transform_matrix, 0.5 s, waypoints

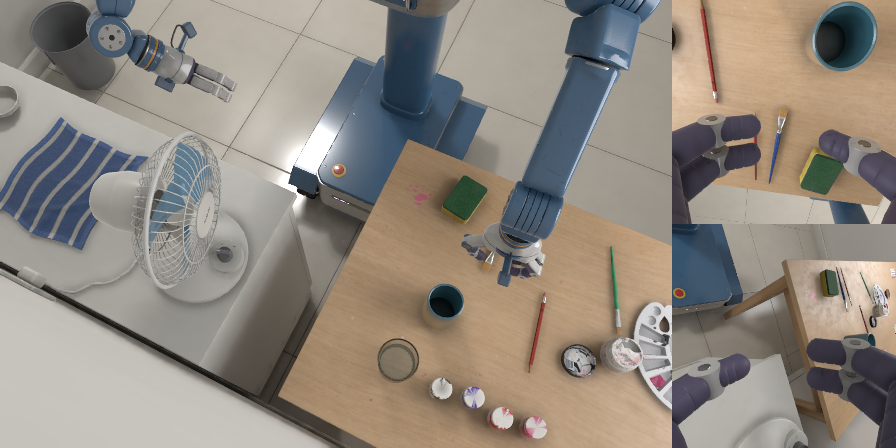R 500 -175 269, -26 68 -69, 23 73 64, 40, tips 0 -33 133, 12 24 131, -12 24 131. L 568 422 194, 1 3 -100, 9 -100 -3, 41, tips 0 34 133, 12 -24 130, -12 -24 130. Camera 967 324 1196, -31 -19 -93, -44 90 -3
right matrix: -0.937 0.230 -0.261 0.500 -0.010 0.733 0.680 -0.175 0.348 0.640 -0.685 0.269; gripper: 0.040; thumb: 0.000 -0.033 0.133; index: 0.012 0.024 0.131; middle: -0.012 0.024 0.131
left matrix: 0.996 0.094 0.012 0.568 0.094 -0.995 0.032 0.422 0.015 -0.031 -0.999 0.194; gripper: 0.041; thumb: 0.000 0.034 0.133; index: 0.012 -0.024 0.130; middle: -0.012 -0.024 0.130

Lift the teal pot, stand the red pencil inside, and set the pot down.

right matrix: -0.862 0.384 -0.331 0.465 -0.124 0.474 0.872 -0.059 0.491 0.793 -0.361 0.289; gripper: 0.026; thumb: 0.000 -0.022 0.129; index: 0.012 0.020 0.130; middle: -0.012 0.020 0.130
left matrix: 0.995 0.096 0.016 0.591 0.095 -0.995 0.041 0.512 0.020 -0.039 -0.999 0.114; gripper: 0.024; thumb: 0.000 0.022 0.129; index: 0.012 -0.020 0.131; middle: -0.012 -0.020 0.131
